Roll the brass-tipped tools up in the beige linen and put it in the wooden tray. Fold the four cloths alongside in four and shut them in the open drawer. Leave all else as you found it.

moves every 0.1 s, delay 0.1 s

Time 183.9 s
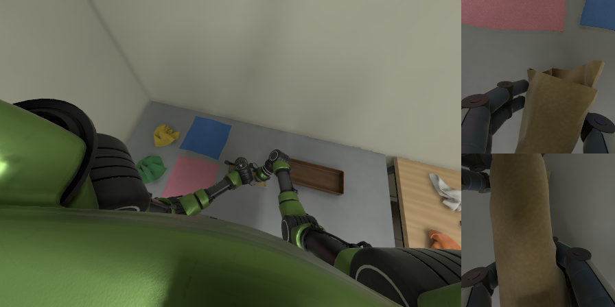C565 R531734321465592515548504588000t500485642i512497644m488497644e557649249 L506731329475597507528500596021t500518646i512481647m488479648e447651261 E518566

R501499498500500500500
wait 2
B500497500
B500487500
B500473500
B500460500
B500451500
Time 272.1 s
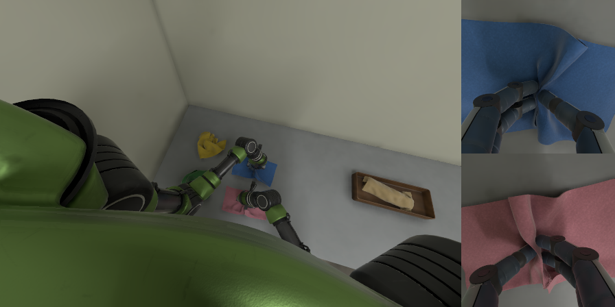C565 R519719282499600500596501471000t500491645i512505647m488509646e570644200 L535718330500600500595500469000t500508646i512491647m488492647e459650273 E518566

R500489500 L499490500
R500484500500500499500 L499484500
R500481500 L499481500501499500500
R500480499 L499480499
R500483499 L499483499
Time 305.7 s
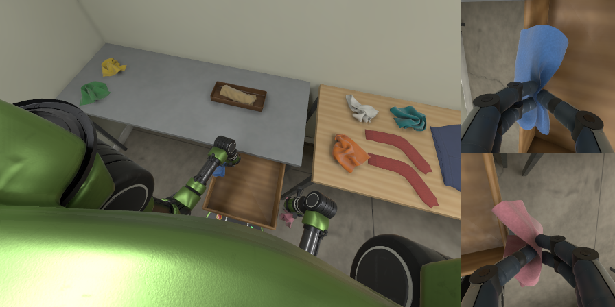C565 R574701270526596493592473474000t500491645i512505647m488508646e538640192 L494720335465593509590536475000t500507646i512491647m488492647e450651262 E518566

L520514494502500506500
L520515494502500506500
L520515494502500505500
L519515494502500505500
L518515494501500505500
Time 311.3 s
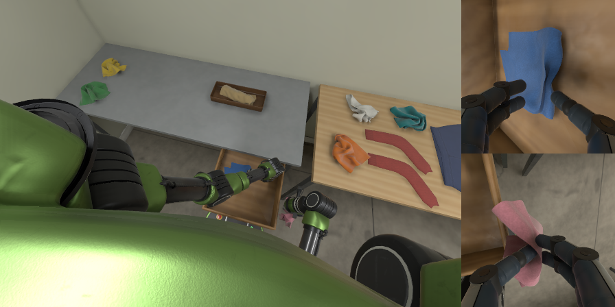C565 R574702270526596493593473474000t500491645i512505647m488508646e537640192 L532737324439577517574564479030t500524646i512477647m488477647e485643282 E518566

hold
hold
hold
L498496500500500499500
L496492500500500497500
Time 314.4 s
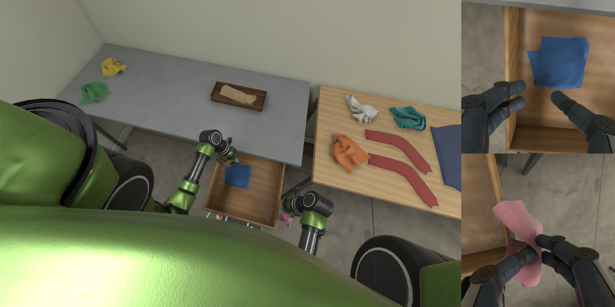C565 R571704271528596492592471474000t500491645i512505647m488508646e542640190 L497706333500600501596500473030t500524646i512477647m488477647e449650257 E518566

R482514503500500497500
R482515503499500497500
R481515504499500497500
R481515504499500498500
R481514504500500497500
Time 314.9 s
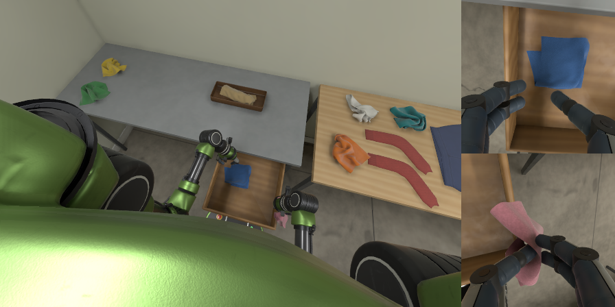C565 R565709272531595491591467475000t500491645i512505647m488508646e550641189 L497706333500600501596500473030t500524646i512477647m488477647e449650257 E518566

R481514504500500497500
R481514505499500497500
R481513505499500497500
R480513505499500496500
R480513504499500496500
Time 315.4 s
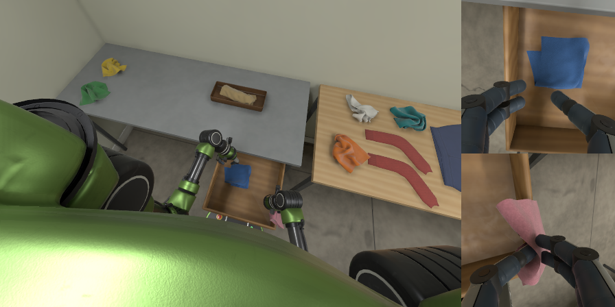C565 R557715275536593489589463475000t500491645i512505647m488508646e560642191 L497706333500600501596500473030t500524646i512477647m488477647e449650257 E518566

R480513505499500496500
R480513505499500496500
R480513505499500497500
R480514505499500497500
R481514504499500496500
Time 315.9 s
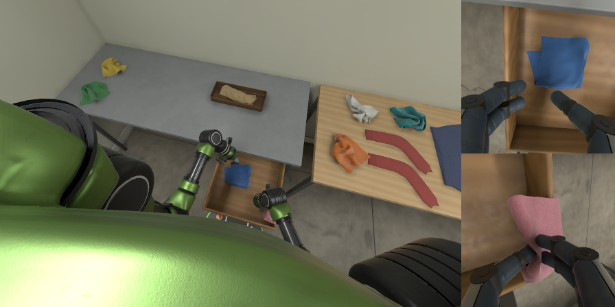C565 R549721277542590488587457476000t500491645i512505647m488508646e566645199 L497706333500600501596500473030t500524646i512477647m488477647e449650257 E518566

R481515505500500496500
R481515505499500496500
R482515504499500496500
R482515504499500496500
R482516504499500496500
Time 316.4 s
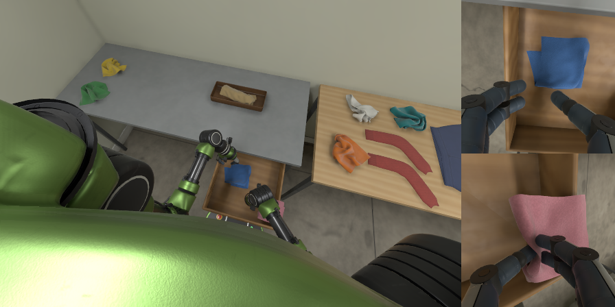C565 R541727279547587486584451477000t500491645i512505647m488508646e568647208 L497706333500600501596500473030t500524646i512477647m488477647e449650257 E518566

R482516504499500496500
R483517504499500496500
R483517504499500496500
R483517504499500496500
R483516504499500496500
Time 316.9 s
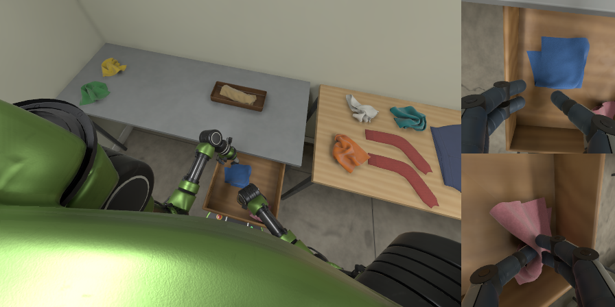C565 R534735281553583485580445478000t500491645i512505647m488507646e564650220 L497706333500600501596500473030t500524646i512477647m488477647e449650257 E518566

R483516504499500496500
R483516504499500496500
R483517504499500496500
R483517504499500497500
R484516503499500497500
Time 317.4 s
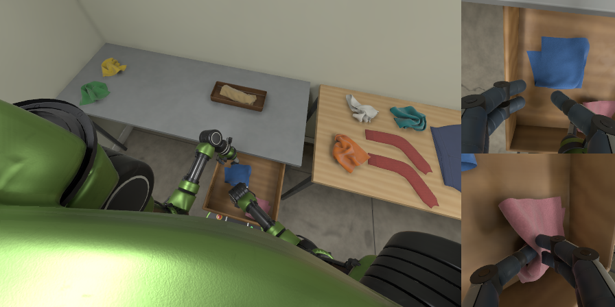C565 R528741283558580483577440479000t500491645i512505647m488507646e559651228 L497706333500600501596500473030t500524646i512477647m488477647e449650257 E518566

R485515503
R487513503500500498500
R490510502500500498500
R493507502
R496504500
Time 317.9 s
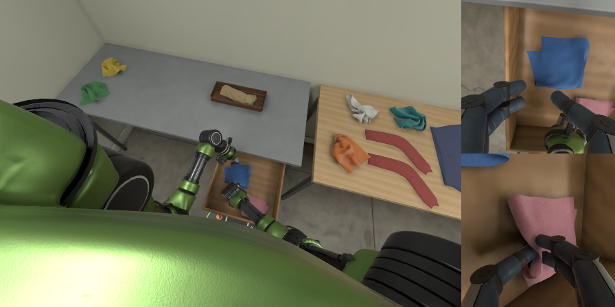C565 R521748284562577483574436479000t500491645i512505647m488507646e551650236 L497706333500600501596500473030t500524646i512477647m488477647e449650257 E518566

hold
hold
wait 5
Rt500504498i500496498m500499499
Rt500495499i500506499m500506500
Rt500487500i500515500m500514501
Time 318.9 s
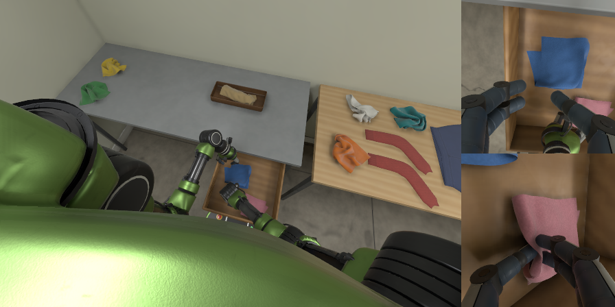C565 R521749285562577483574436479000t500491645i512506646m488509645e550650237 L497706333500600501596500473030t500524646i512477647m488477647e449650257 E518566

Rt500485501i500517500m500514501
hold
hold
Rm500502500
Rt500497500
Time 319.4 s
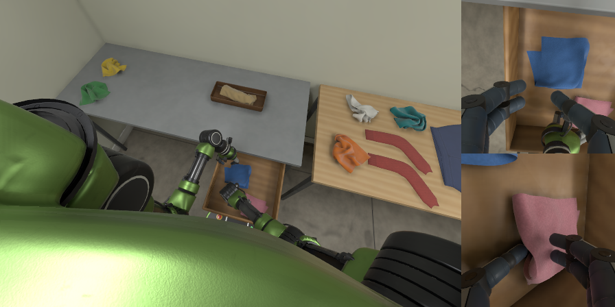C565 R521749285562577483574436479028t500478645i512523646m488523646e550650237 L497706333500600501596500473030t500524646i512477647m488477647e449650257 E518566

R500499499
R500498499
R499497499t500497501
R497496500
R494494501t500499500
R490492503t500501500
R487489503
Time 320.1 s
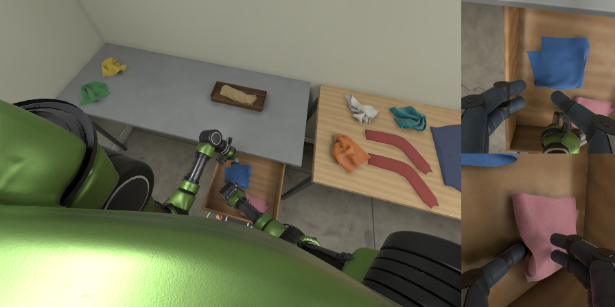C565 R520747285562577483574436479031t500475646i512523646m488523646e550650237 L497706333500600501596500473030t500524646i512477647m488477647e449650257 E518566

R485487504
R486481503
R489474503
R493467501
R497463500
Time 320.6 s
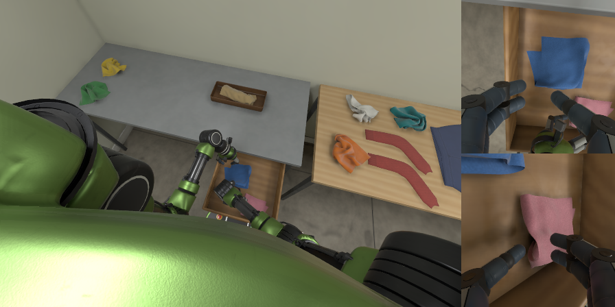C565 R514741286562577483574436479030t500476646i512523646m488523646e549650238 L497706333500600501596500473030t500524646i512477647m488477647e449650257 E518566

R499470499
R500482499
hold
hold
hold
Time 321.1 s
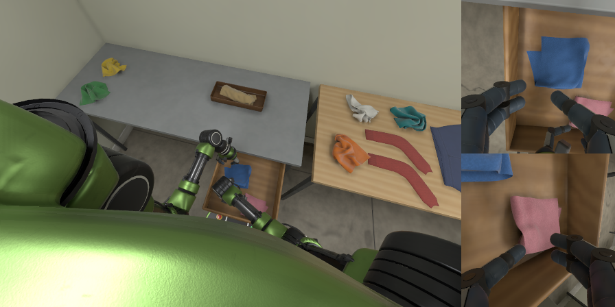C565 R513731287561577483574436479030t500476646i512523646m488523646e551650235 L497706333500600501596500473030t500524646i512477647m488477647e449650257 E518566

hold
R502496499500500501500
R503491498501500503500
R507483498502500507500
R511476497503500511500
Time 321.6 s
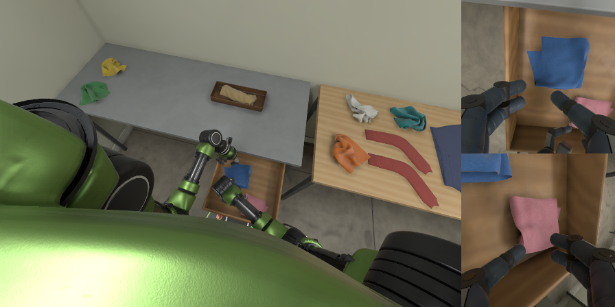C565 R514729287561578483575437479030t500476646i512523646m488523646e552650235 L497706333500600501596500473030t500524646i512477647m488477647e449650257 E518566

R517469497504500514500
R522465495505500517500
R527464495505500518500
R531466494505500519500
R535470494505500519500
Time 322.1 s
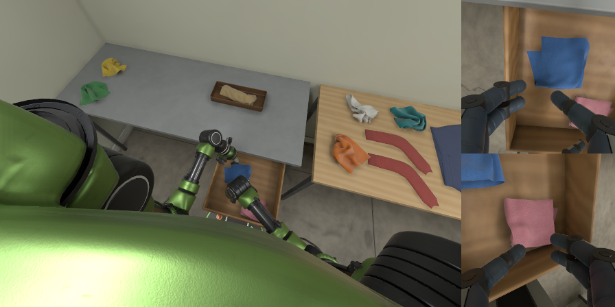C565 R520718286543589487586455476030t500476646i512523646m488523646e564650221 L497706333500600501596500473030t500524646i512477647m488477647e449650257 E518566

R537474494505500518500
R537479494505500516500
R533484494504500513500
R526489495503500509500
R517494497503500506500
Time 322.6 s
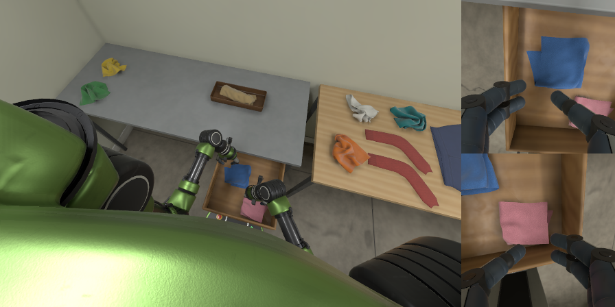C565 R536707284517598494595482474030t500476646i512523646m488523646e564645198 L497706333500600501596500473030t500524646i512477647m488477647e449650257 E518566

R509497499
hold
hold
hold
L500500499500502500500t500499500
L500500499500504501500t500495498i500503499m500503499
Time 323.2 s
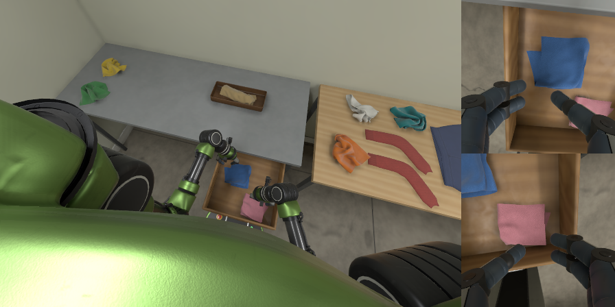C565 R539706283514599496595486474030t500476646i512523646m488523646e562644196 L497706333500600501596500473030t500524646i512477647m488477647e449650257 E518566

L500501499501508502500t500499500i500501500m500501500
L501503500502512502500t500496499i500503499m500503499
L501504500502517503500t500501501i500500501m500500501
L502506500502520503500
L502507499502521504500
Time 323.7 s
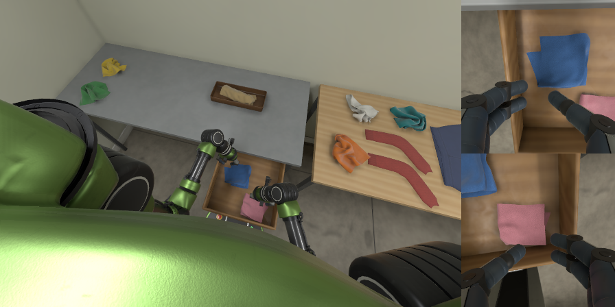C565 R539706283514599496595486473030t500476646i512523646m488523646e562644196 L497707333498600502592503461025t500521645i512479646m488479646e449651259 E518566

L502508499503522504500t500501500
L501508500503522504500
L501509500503522503500
L501510499503521504500
L500511499503521504500
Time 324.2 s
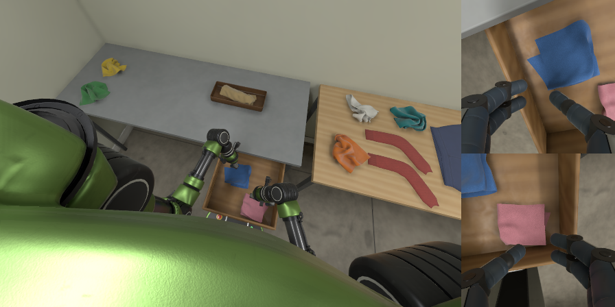C565 R539706283514599496595486473030t500476646i512523646m488523646e562644196 L498710333494599508575510434027t500523646i512478647m488478647e451651263 E518566

L500511500503522504500
L500511500502522504500
L500512500502522503500
L500512499502522502500
L499513500502522501500
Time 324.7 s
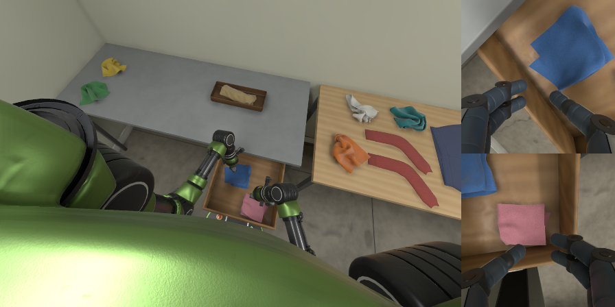C565 R539706283514599496595486473030t500476646i512523646m488523646e562644196 L498715334492599514550516415028t500523646i512478647m488478647e452651266 E518566

L498514500502522501500
L497515501502522500500
L496516501502522500500
L495517501502522500500
L495519501502522501500
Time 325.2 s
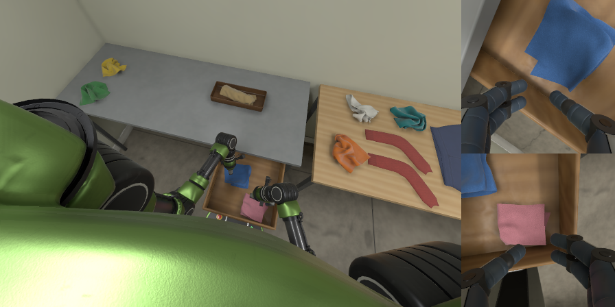C565 R539706283514599496595486473030t500476646i512523646m488523646e562644196 L497722334497598519517520403028t500523646i512478647m488478647e453651267 E518566

L495522501502522501500
L495524501501521501500
L495527502497517500500
L495530502493511501500
L495531502489506501500
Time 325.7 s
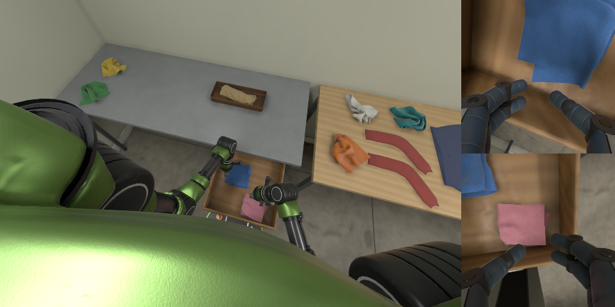C565 R539706283514599496595486473030t500476646i512523646m488523646e562644196 L495732335502598519489519403028t500523646i512478647m488478647e455650271 E518566

L496531502488503502500
L498529501489502502500
L499526501490501502500
L499519500492500501500
L499512499
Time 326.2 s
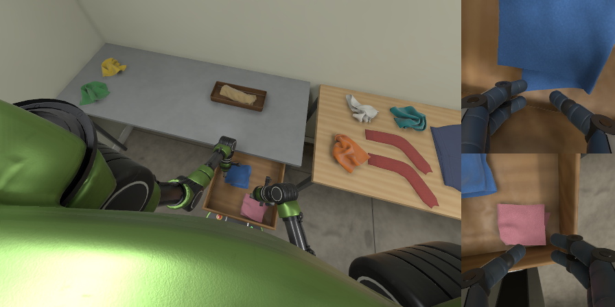C565 R539706283514599496595486473030t500476646i512523646m488523646e562644196 L494744336500600505484505401028t500523646i512478647m488478647e461649282 E518566

L499506499497500500500
L500502499499500500500
hold
hold
hold
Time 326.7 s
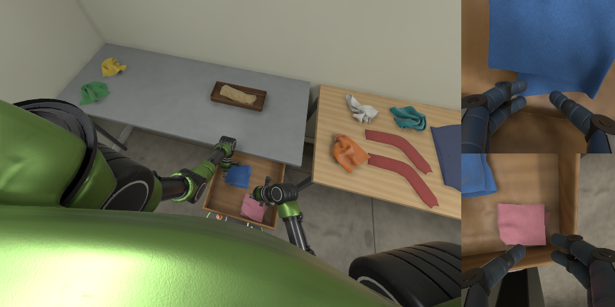C565 R539706283514599496595486473030t500476646i512523646m488523646e562644196 L494747336500600500484500401028t500523646i512478647m488478647e463647287 E518566

hold
L499501499
L499502499
L499503499
L500503500
L500503500
L500503500
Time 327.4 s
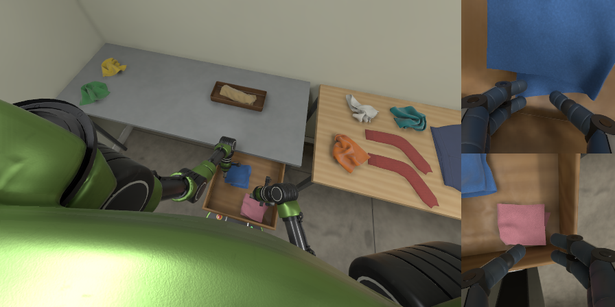C565 R539706283514599496595486473030t500476646i512523646m488523646e562644196 L494748335500600500484500401028t500523646i512478647m488478647e463647288 E518566

L500503499
L500503499
L500503499
L499503499
L499503499
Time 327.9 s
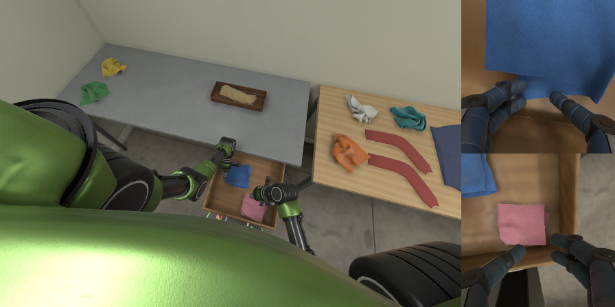C565 R539706283514599496595486473030t500476646i512523646m488523646e562644196 L494750336500600500484500401028t500523646i512478647m488478647e464647289 E518566

L499503499
L500503500
L500503500
L500503500
L500499499
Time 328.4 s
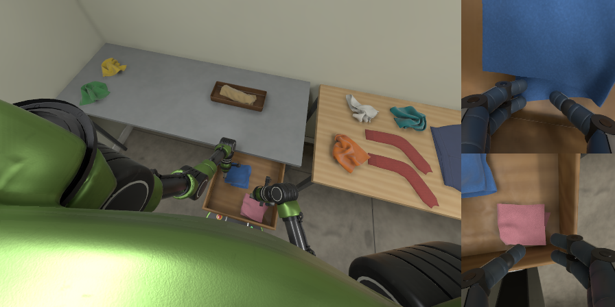C565 R539706283514599496595486473030t500476646i512523646m488523646e562644196 L494751336500600500484500401027t500523646i512479647m488479647e464646290 E518566

Li500499500m500499500
hold
hold
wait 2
L499500499
hold
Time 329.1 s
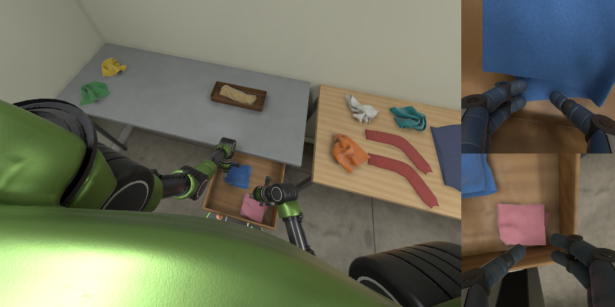C565 R539706283514599496595486473030t500476646i512523646m488523646e562644196 L494751336500600500484500401028t500523646i512478647m488478647e464646290 E518566

L499501500
L500502500
L500503499
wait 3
Lt500495500i500504500m500504500
hold
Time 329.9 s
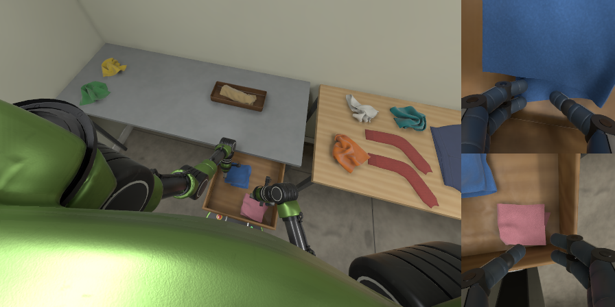C565 R539706283514599496595486473030t500476646i512523646m488523646e562644196 L494751336500600500484500401027t500523645i512479646m488479646e465646290 E518566

L499502499t500495500m500504500
Lt500495500i500504500m500504500
Lt500495500i500504501m500504501
L499501499t500495500m500504501
Lt500495500i500504500m500504500
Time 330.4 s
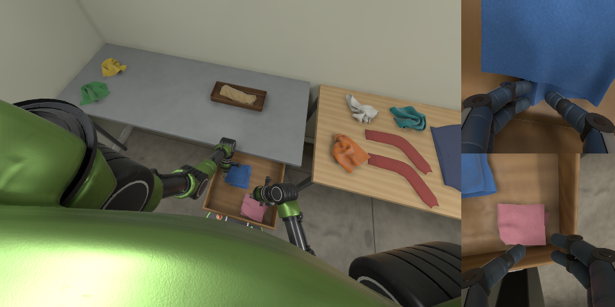C565 R539706283514599496595486473030t500476646i512523646m488523646e562644196 L494751336500600500484500401014t500516646i512485646m488485647e465646291 E518566

Lt500495500i500505500m500505500
L499502498t500495500m500505500
Lt500495500i500504500m500505500
Lt500495500i500504500m500505500
Lt500495500i500504500m500505500
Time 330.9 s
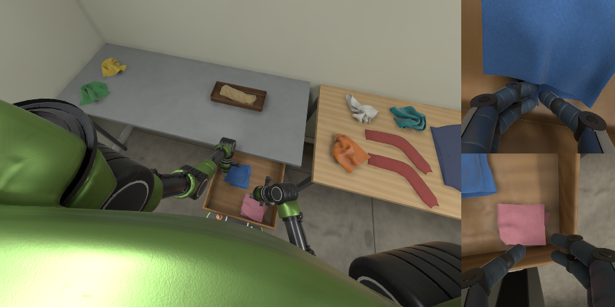C565 R539706283514599496595486473030t500476646i512523646m488523646e562644196 L494751336500600500484500401001t500509646i512490646m488492646e465646291 E518566

Lt500494499i500504500m500505500
L500502499t500493499i500505500m500506500
L500502499t500498499i500506500m500502499
hold
L499502499t500495498i500503499m500503499
L499501498t500492497i500504498m500506498
Lt500488495i500506497m500508497
Lt500487495i500507497m500509497
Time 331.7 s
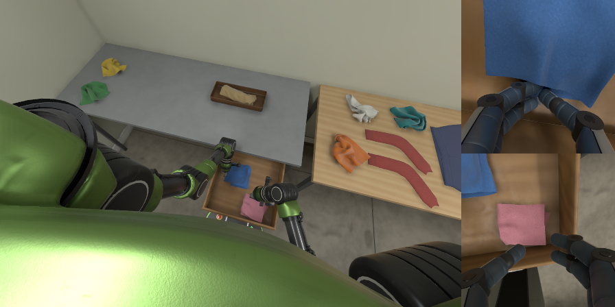C565 R539706283514599496595486473030t500476646i512523646m488523646e562644196 L494751336500600500484500401000t500509647i512494647m488494647e464646290 E518566

L499502499t500488495
hold
hold
L500501499
hold
hold
L499502499
hold
hold
L499501499
hold
hold
hold
L500502499
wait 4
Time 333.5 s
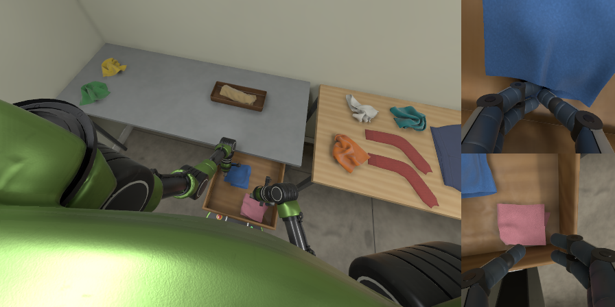C565 R539706283514599496595486473030t500476646i512523646m488523646e562644196 L494751336500600500484500401000t500508647i512494647m488494647e465646291 E518566

R501499499 L500498498501499500500
R503498499 L500494498501497500500
R507497499 L501487497503495500500
R510496499 L501479497504492500500
R514495499500500499500 L502471496506489499500m500508496
R517495500 L503466495506487499500
